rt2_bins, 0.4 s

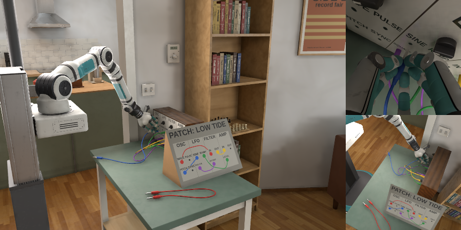R 708 342 128, 69 -5 -72, -29 -93 -21, 16, tips 0 -16 147, 15 -5 147, 9 13 147, -9 15 147, -16 -7 147. Base. Camera -113 -1311 735, 48 83 -27, 86 -50 -1

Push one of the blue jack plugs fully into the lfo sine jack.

0 137 128 129 128 128 128 230 128 128 128 128 128 128 128 128 128 128 127 127 129 129 128 128 128 128
